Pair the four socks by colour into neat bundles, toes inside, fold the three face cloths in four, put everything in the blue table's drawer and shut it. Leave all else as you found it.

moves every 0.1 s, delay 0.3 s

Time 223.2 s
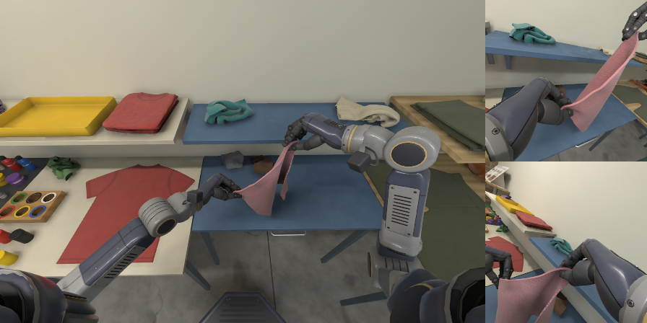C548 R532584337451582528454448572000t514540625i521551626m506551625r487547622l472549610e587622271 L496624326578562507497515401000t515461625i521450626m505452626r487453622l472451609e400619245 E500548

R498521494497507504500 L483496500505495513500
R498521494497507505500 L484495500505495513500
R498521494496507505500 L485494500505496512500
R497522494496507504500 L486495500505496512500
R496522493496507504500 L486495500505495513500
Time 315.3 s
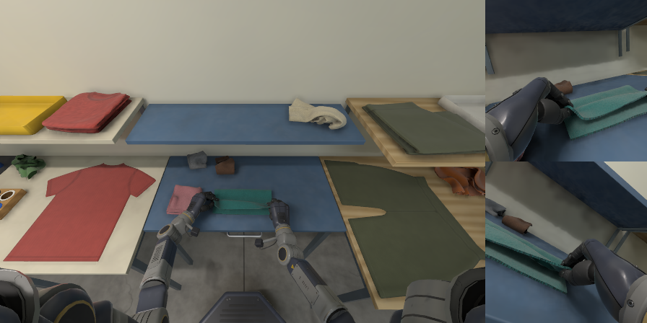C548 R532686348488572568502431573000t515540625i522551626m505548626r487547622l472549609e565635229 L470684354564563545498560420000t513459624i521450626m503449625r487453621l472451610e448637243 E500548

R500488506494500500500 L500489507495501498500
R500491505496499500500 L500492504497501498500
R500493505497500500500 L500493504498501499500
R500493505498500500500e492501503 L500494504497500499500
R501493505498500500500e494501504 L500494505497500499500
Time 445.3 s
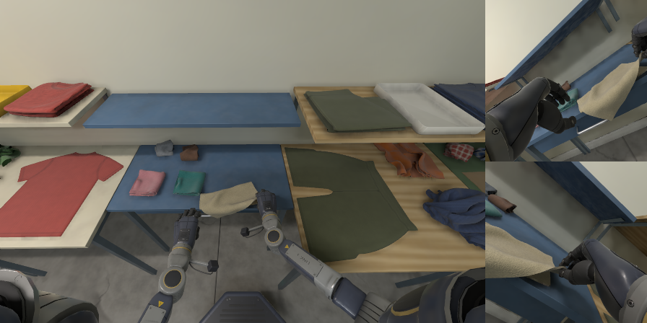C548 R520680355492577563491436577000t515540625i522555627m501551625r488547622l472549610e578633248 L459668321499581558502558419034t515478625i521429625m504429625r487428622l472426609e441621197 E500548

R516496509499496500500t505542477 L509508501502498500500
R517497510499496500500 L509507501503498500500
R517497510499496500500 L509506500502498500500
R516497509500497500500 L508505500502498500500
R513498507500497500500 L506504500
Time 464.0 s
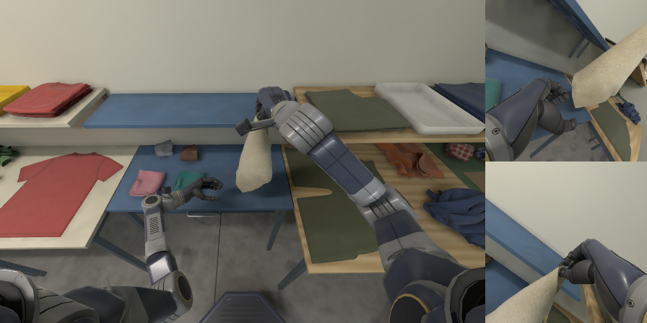C548 R515577364489582556484443580000t515541625i522555627m501550625r488547622l472549610e585599299 L477656348596527488486504401045t515483625i521423625m504423625r487423622l472421609e457634261 E500548

hold
hold
R499499498
hold
hold
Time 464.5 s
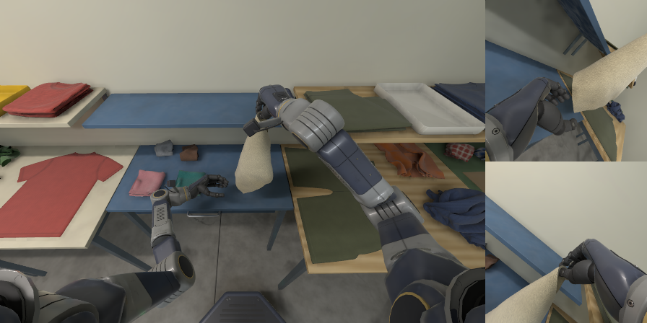C548 R515576363485582555479443579000t515541625i522555627m501550625r488547622l472549610e587599298 L481657352596517480479501402045t515483625i521423625m504423625r487423622l472421609e457631269 E500548

R500499499
hold
hold
hold
hold
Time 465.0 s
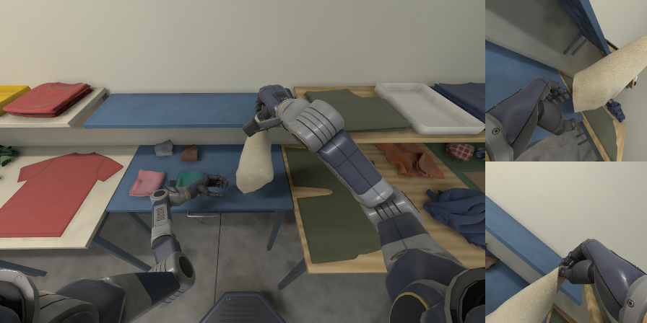C548 R515576363485582555479443579000t515541625i522555627m501550625r488547622l472549610e587599298 L481657352596518480479501402045t515483625i521423625m504423625r487423622l472421609e457631269 E500548

hold
hold
hold
hold
hold
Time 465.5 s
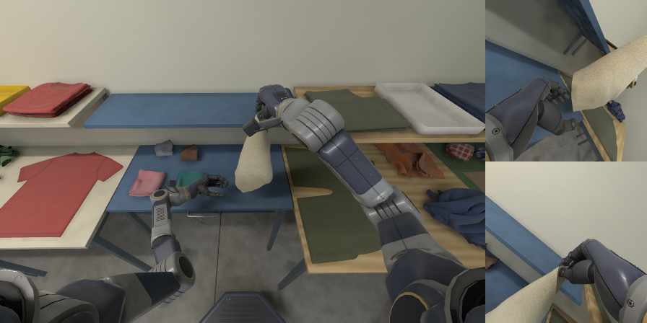C548 R515576363485582555479443579000t515541625i522555627m501550625r488547622l472549610e587599298 L481657352596518480479501402045t515483625i521423625m504423625r487423622l472421609e457631269 E500548

hold
hold
hold
hold
hold
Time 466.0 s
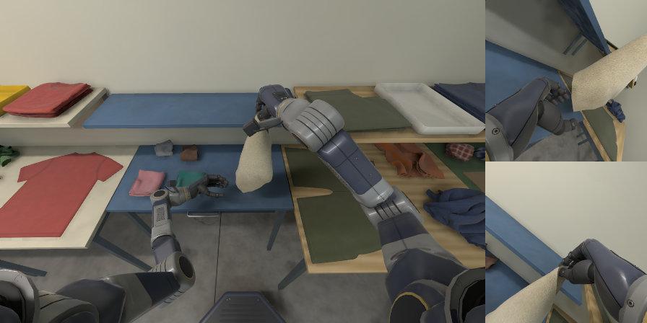C548 R515576363485582555479443579000t515541625i522555627m501550625r488547622l472549610e587599298 L481657352596518480479501402045t515483625i521423625m504423625r487423622l472421609e457631269 E500548

hold
hold
hold
hold
hold
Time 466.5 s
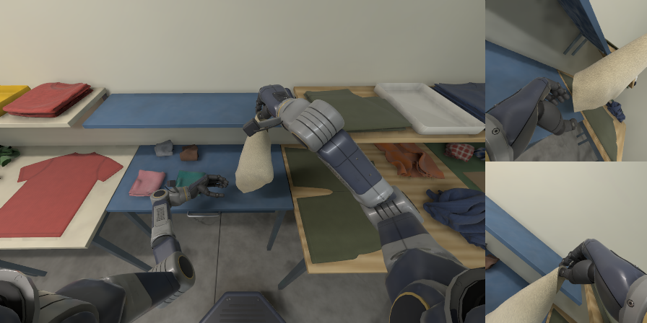C548 R515576363485582555479443579000t515541625i522555627m501550625r488547622l472549610e587599298 L481657352596518480479501402045t515483625i521423625m504423625r487423622l472421609e457631269 E500548

hold
hold
hold
hold
hold
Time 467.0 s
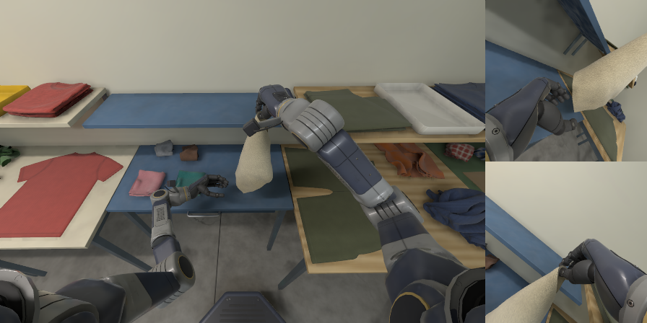C548 R515576363485582555479443579000t515541625i522555627m501550625r488547622l472549610e587599298 L481657352596518480479501402045t515483625i521423625m504423625r487423622l472421609e457631269 E500548

hold
hold
hold
hold
L502502500499501499500t500497500i500501500m500501500r500502500l500503500
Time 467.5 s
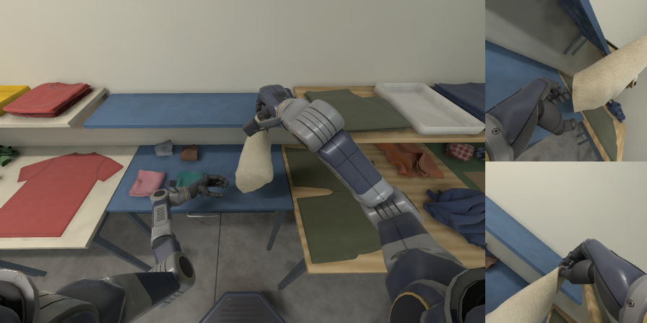C548 R515576363485582555479443579000t515541625i522555627m501550625r488547622l472549610e587599298 L481657352596518480479501402045t515483625i521423625m504423625r487423622l472421609e457631269 E500548

L505506502499501497500t500496500i500505500m500505500r500504500l500504500
L509511504499502494500t500498500i500501500m499500500
L513513505498503493500t501490498i500505499m500502499
L517511504498504493500t500499500i500501500m500502500
L519508502498504494500t500492499i500505500m500503500
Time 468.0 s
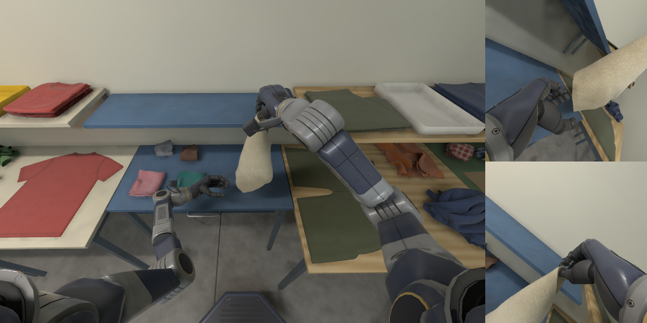C548 R515576363485582555479443579000t515541625i522555627m501550625r488547622l472549610e587599298 L483659353597514478478500402040t515480625i521426625m504425625r487425622l472424609e457631271 E500548

L520504500499503496500t501486497i500508499m500505500
L521499497499502497500t500503500i500499500m500501500
L521495495499502498500
L519494495500502499500t499511502i500495501
L513494495500501499500
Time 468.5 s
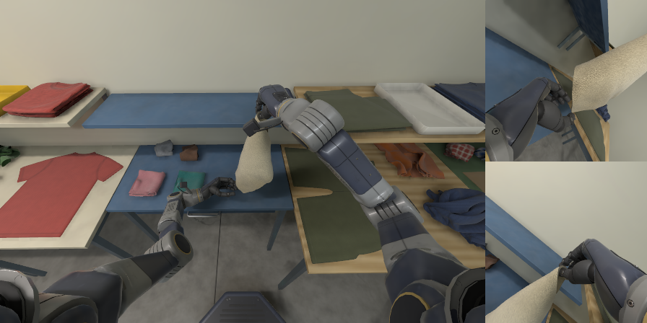C548 R515576363485582555479443579000t515541625i522555627m501550625r488547622l472549610e587599298 L493664354596502471471500404022t516468623i521433625m504429625r487427622l472425609e455626280 E500548

L508495496
hold
hold
L499499499
hold
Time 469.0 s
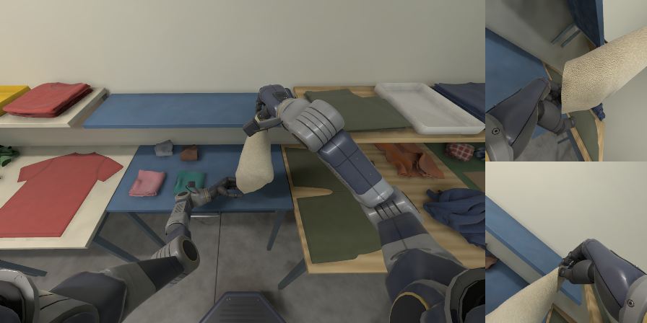C548 R515576363485582555479443579000t515541625i522555627m501550625r488547622l472549610e587599298 L501661352595500469469500405036t515479624i521428625m504428625r487427622l472425609e459627278 E500548

hold
hold
hold
hold
hold
hold
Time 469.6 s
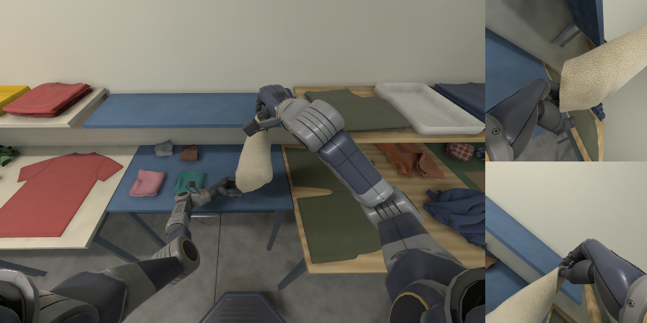C548 R515576363485582555479443579000t515541625i522555627m501550625r488547622l472549610e587599298 L500661352595500469469500405036t515479624i521428625m504428625r487427622l472425609e459627278 E500548

Lt500497500i500503500m500502500r500503500l501503500
Lt500494500i500505500m500504500r500505500l501506500
Li500505500m500504500r500505500
Lt500495500i500505500m500504500r500505500l500505500
Lt500496500i500505500m500504500r500505500l500505500
Lt500496500i500505500m500504500r500505500l500505500
Lt500496500i500506500m500504500r500505500l500505500
Lt500496500i500506500m500504500r500505500l500505500
